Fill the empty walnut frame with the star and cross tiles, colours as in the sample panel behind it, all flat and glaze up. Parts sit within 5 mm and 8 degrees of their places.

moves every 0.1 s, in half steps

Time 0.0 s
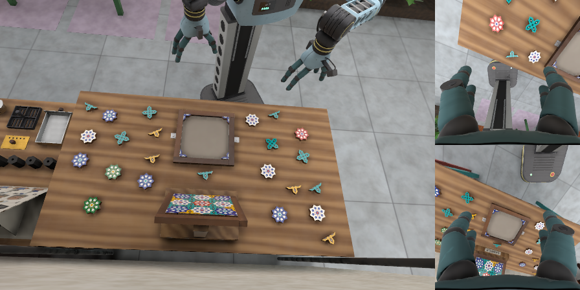C565 R493651408500600500593500537112t519434631i519566631m481566631r481434631e451602472 L587658391500600500407500463112t519566631i519434631m481434631r481566631e637620448

R500498504 L500498504
B502497497
B506489489
R500500500 L500500500 B511478478
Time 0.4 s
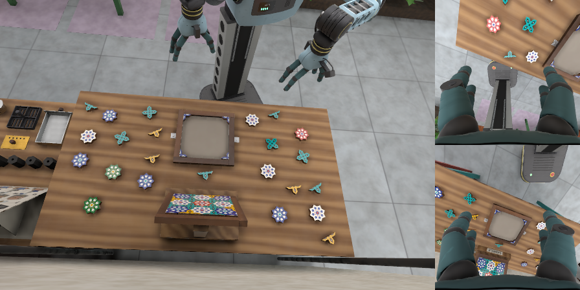C565 R490650408500600500594500535112t519434631i519566631m481566631r481434631e449602472 L584658389500600500406500465112t519566631i519434631m481434631r481566631e635620445

B516467467
B520458459
B524450452
B526445447
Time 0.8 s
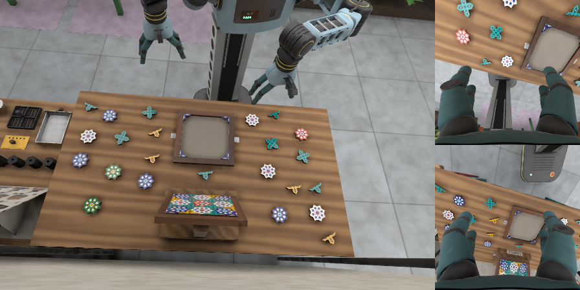C565 R462651401500600500597500523112t519434631i519566631m481566631r481434631e433602470 L553658371500600500403500477112t519566631i519434631m481434631r481566631e614620423

B526443444
B526443444
B525446446
B523451451
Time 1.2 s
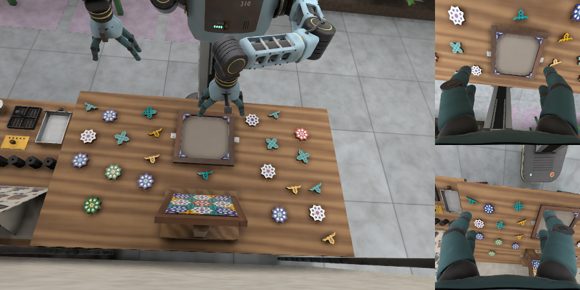C565 R427651400500600500600500507112t519434631i519566631m481566631r481434631e410602474 L511658355501600500400501494112t519566631i519434631m481434631r481566631e580620396

B520458458
B517466467
B512476477
B506488488
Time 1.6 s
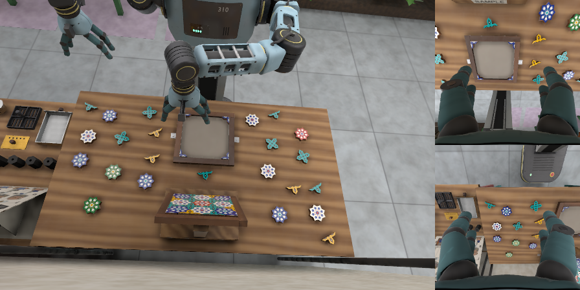C565 R408651402500600500600500498112t519434631i519566631m481566631r481434631e395602477 L488658349501600500400501502112t519566631i519434631m481434631r481566631e558620382

hold
hold
hold
hold
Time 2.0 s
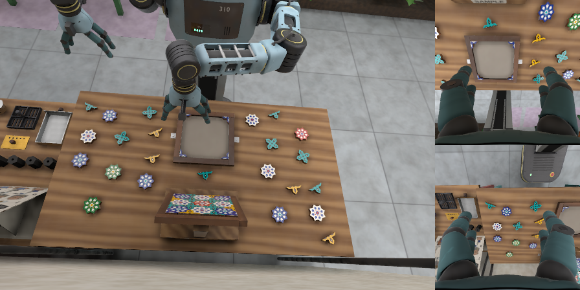C565 R409651402500600500600500497112t519434631i519566631m481566631r481434631e395602477 L489658350500600500400500503112t519566631i519434631m481434631r481566631e557620381

hold
hold
hold
hold
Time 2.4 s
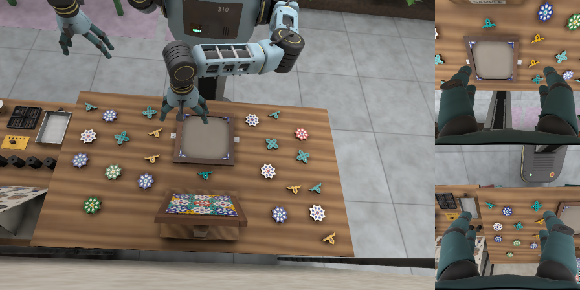C565 R408651402500600500600500497112t519434631i519566631m481566631r481434631e395602477 L488658350500600500400500503112t519566631i519434631m481434631r481566631e556620381

hold
hold
hold
hold
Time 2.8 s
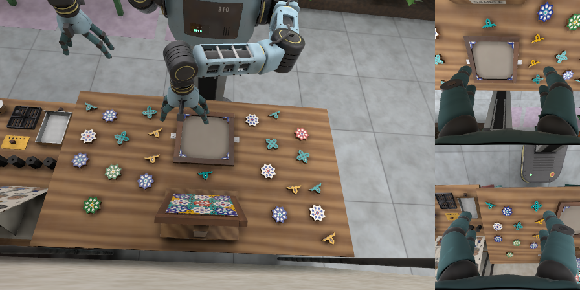C565 R408651402500600500600500497112t519434631i519566631m481566631r481434631e395602477 L488658349500600500400500503112t519566631i519434631m481434631r481566631e556620381

hold
R501500506
R495506509500504498500e491518505
R490514515500506496500e483540510
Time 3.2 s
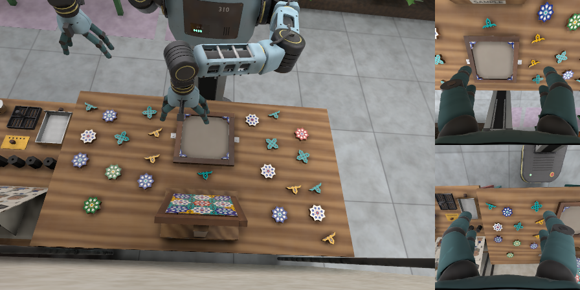C565 R408652403501600500600499496112t519434631i519566631m481566631r481434631e394603478 L488658350500600500400500503112t519566631i519434631m481434631r481566631e556620381

R486524518499508494500e473562513
R486532520499508494500e471576511
R490538515499506494500e466588502
R497542510501504494500e465596490
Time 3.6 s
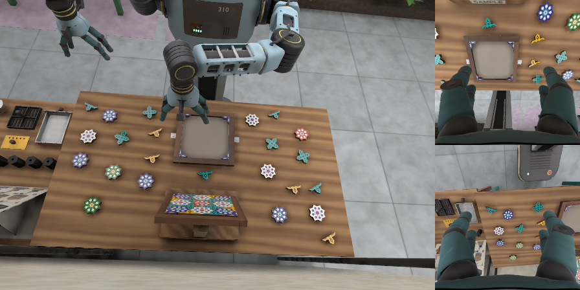C565 R405658406506600499600494492112t519434631i519566631m481566631r481434631e390615480 L488658350500600500400500503112t519566631i519434631m481434631r481566631e556620381

R506542501502500498500e465596478
R513540492502496502500e469586461
R516532486501492506500e473576457
R516522484501492508500e479560454 Le496500500
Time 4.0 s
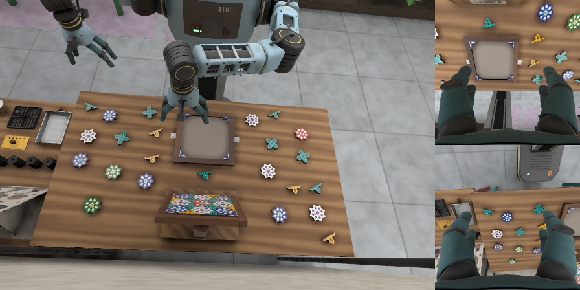C565 R407665404505600500600495494112t519434631i519566631m481566631r481434631e384631475 L488658349500600500400500503112t519566631i519434631m481434631r481566631e556620381

R515514486499492510500e483542458
R511508489e488528465 Le498502500
R507504493499496506500e495516474
hold
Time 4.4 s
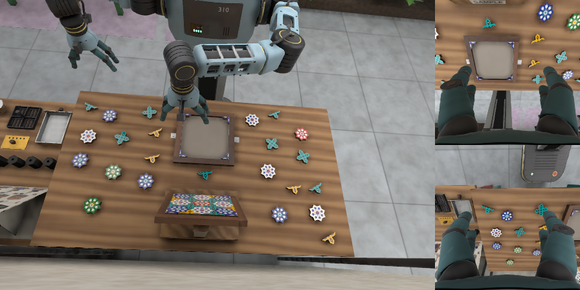C565 R408666402500600500600500498112t519434631i519566631m481566631r481434631e382637469 L488658350500600500400500503112t519566631i519434631m481434631r481566631e556620381

R502498502500500502500
hold
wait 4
R504498504
hold
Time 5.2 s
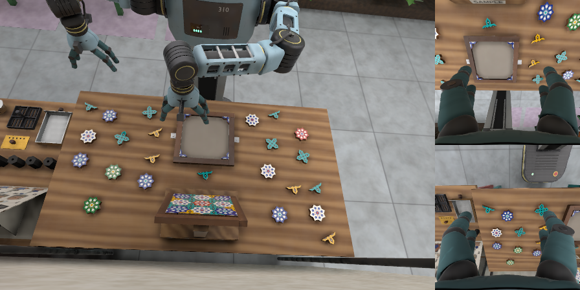C565 R408666402500600500600500497112t519434631i519566631m481566631r481434631e382637469 L488658350500600500400500503112t519566631i519434631m481434631r481566631e556620381

R504498504
hold
hold
R506498497498498500500t500507500i500493500m500493500r500507500 L511500505t500493500i500507500m500507500r500493500
R513498488t500512500i500488500m500488500r500512500 L521500510500498500500t500488500i500512500m500512500r500488500
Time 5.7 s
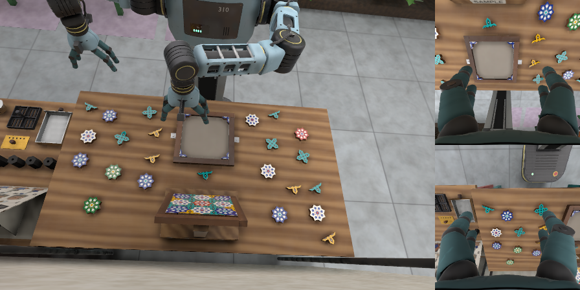C565 R408666402500600500600500498108t519438631i519563632m481563632r481437632e382637469 L489658350500600500400500503109t519562631i519437631m481437631r481563631e556620381

R523504473496496500500t500511500i500489500m500489500r500511500 L542508517500494500500t500488500i500512500m500512500r500488500
R533512458494496501500t500511500i500489500m500489500r500511500 L561518525500490500500t500489500i500511500m500511500r500489500
R542520445490494499500t500511500i500489500m500489500r500511500 L580528531500488500500t500489500i500511500m500511500r500489500
R547524438488492499500t500511500i500489500m500489500r500511500 L591536536500488500500t500489500i500511500m500511500r500489500
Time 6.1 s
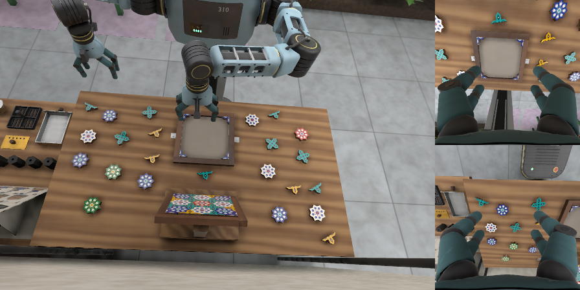C565 R414669394500600496600500501080t519453631i519549632m481549632r481451632e381636462 L499662354500600499400500497080t519547631i519451631m481451631r481549631e568622380

R551530434488492499500t500511500i500490500m500490500r500510500 L597542539502488500500t500489500i500511500m500511500r500489500
R552536431488490499500t500511500i500490500m500490500r500510500 L599548539502486500500t500489500i500511500m500511500r500489500
R552540431486490500500t500511500i500489500m500489500r500511500 L599552539502486500500t500489500i500511500m500511500r500489500
R550542432486492500500t500512500i500489500m500489500r500511500 L599552539502486500500t500488500i500511500m500511500r500489500
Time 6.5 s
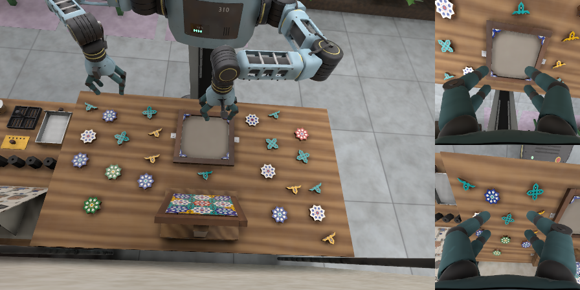C565 R423675381501599490600500506054t519466632i519537632m481537632r481463632e380635450 L516670360499600499401499489054t519534631i519464631m481464632r481536631e587627382

R550542432486492500500t500512499i500489499m500489499r500511499 L599552541502486498500t500488500i500512500m500512500r500488500
R552540431486492498500t500508499i500488499m500488499r500512499 L599552541504486498500t500492500i500512500m500512500r500488500
R552540429486492498500t500506500i500489500m500489500r500511500 L599552541502486498500t500494500i500506500m500506500r500494500
R550540430486492498500i500495500m500495500r500505500 L599552541502486500500i500506500m500506500r500494500
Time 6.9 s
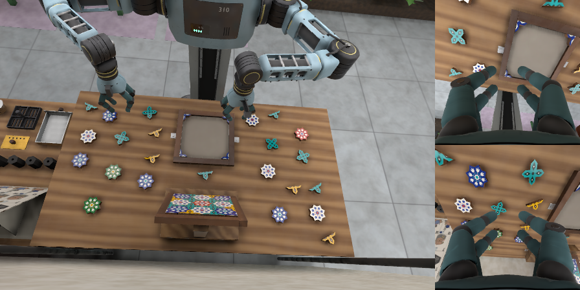C565 R431683368502599483599500511031t519477631i519524631m481524631r481476631e381635438 L533679367500600499402500481033t519523631i519475632m481475632r481526632e604632390

R550542432488490499500t500500501 L597552541502486500500t500496499i500505499m500505499r500495499
R550542432488490499500t500504499i500494499m500494499r500506499e520506429 L599554541502486500500t500493498i500511497m500511497r500489497
R552542431486490498500t500501500i500499500m500499500r500501500e524504433 L597552539502486500500t500499500i500502500m500502500r500498500
R550540430486492498500t500505499i500494499m500494499r500506499 L599552539502486498500t500502500
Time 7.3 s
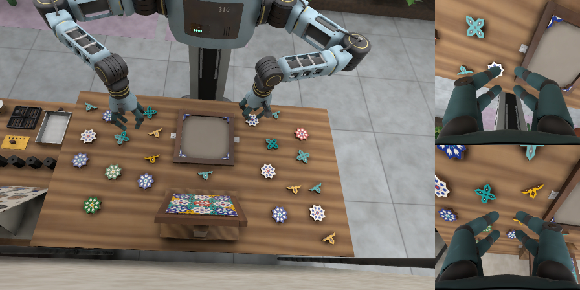C565 R440690356504597477599500517026t519479631i519521631m481521631r481479631e384636425 L550689373499600499404499472022t519519631i519481630m481481630r481519630e619636403

R550540430486492498500t500499500i500501500m500501500r500499500 L597552539502486498500
R548540430486492498500t500499500i500501500m500501500r500499500 L597552541502486498500t500502500
R548542430486492498500 L595552539502488500500i500499500m500499500r500501500
R546542432488492497500 L595550539500488500500
